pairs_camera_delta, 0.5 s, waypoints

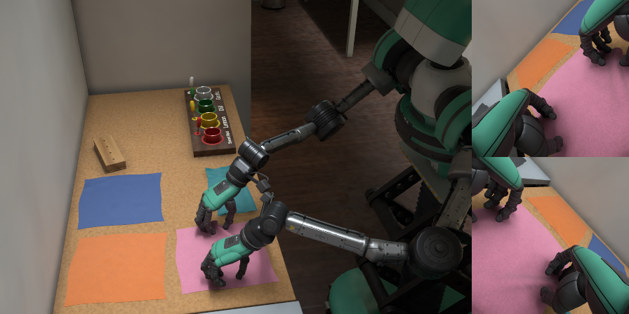R -43 186 1422, 2 83 56, -92 23 -31, 27, tips 15 30 123, 21 67 124, 4 78 125, -13 68 122, -28 71 109. L -20 278 1282, 0 83 56, 100 5 -8, 36, tips 15 -20 124, 21 -64 127, 4 -78 125, -13 -54 122, -28 -59 109. Base. Camera 1763, -1 -83 -56

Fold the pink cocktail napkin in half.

R: position x=+0 y=+4 z=+3 rotation rx=+0.0 ry=-0.1 rz=+0.1 grip=-24 thumb thumb_x=+1 thumb_y=+15 thumb_z=-3 index index_x=+0 index_y=-9 index_z=-1 middle middle_x=+0 middle_y=-9 middle_z=-1 ring ring_x=+0 ring_y=-2 ring_z=+0 little little_x=+0 little_y=-3 little_z=+0 | L: position x=+2 y=+6 z=+3 rotation rx=-0.2 ry=+0.5 rz=-0.7 grip=-21 thumb thumb_x=+0 thumb_y=-7 thumb_z=+1 index index_x=+0 index_y=+4 index_z=-1 middle middle_x=+0 middle_y=+3 middle_z=+0 ring ring_x=+0 ring_y=-6 ring_z=+0 little little_x=+0 little_y=-5 little_z=+0 | base forward=+0 left=+0 turn_left=+0.0
